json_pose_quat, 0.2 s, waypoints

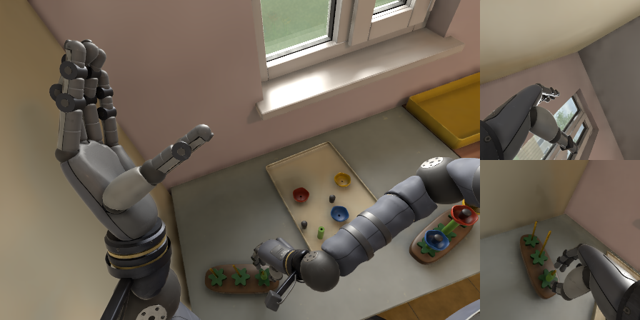R 392 116 78, 2 22 -98, 99 13 5, 26, tips 15 26 124, 24 67 125, 7 67 125, -10 41 66, -21 39 59. L 401 172 682, 5 -80 60, -71 -45 -55, 96, tips 15 12 123, 21 -106 124, 4 -106 125, -13 -107 122, -28 -104 102. Camera 193 171 811, 59 -20 -78, -50 -85 -17
{"right": {"position": [0.392, 0.116, 0.078], "rotation": [0.064, -0.653, -0.749, -0.091], "gripper": 0.026, "thumb": [0.015, 0.026, 0.124], "index": [0.024, 0.067, 0.125], "middle": [0.007, 0.067, 0.125], "ring": [-0.010, 0.041, 0.066], "little": [-0.021, 0.039, 0.059]}, "left": {"position": [0.401, 0.172, 0.682], "rotation": [0.331, 0.192, -0.406, 0.830], "gripper": 0.096, "thumb": [0.015, 0.012, 0.123], "index": [0.021, -0.106, 0.124], "middle": [0.004, -0.106, 0.125], "ring": [-0.013, -0.107, 0.122], "little": [-0.028, -0.104, 0.102]}}

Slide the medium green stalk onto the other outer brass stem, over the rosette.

{"right": {"position": [0.394, 0.075, 0.092], "rotation": [0.073, -0.659, -0.742, -0.093], "gripper": 0.028, "thumb": [0.015, 0.025, 0.124], "index": [0.024, 0.068, 0.125], "middle": [0.007, 0.068, 0.126], "ring": [-0.010, 0.040, 0.066]}, "left": {"position": [0.401, 0.171, 0.682], "rotation": [0.330, 0.193, -0.406, 0.830]}}
